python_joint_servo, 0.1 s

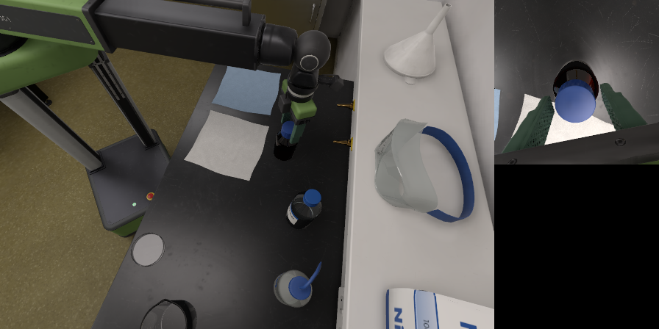R joints -47 303 0 -90 152, 616 600 134, 0 1 -100, 97 -26 0, 63. Torso joints 790. Camera 907 277 696, -40 25 -88, 51 86 1
arm.servo_j([-0.812, 0.303, 0.008, -1.564, 2.645])
arm.gripper.move(0.063)
torso.move(0.790)

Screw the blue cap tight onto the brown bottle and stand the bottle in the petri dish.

arm.servo_j([-0.812, 0.303, 0.009, -1.564, 2.645])
torso.move(0.786)
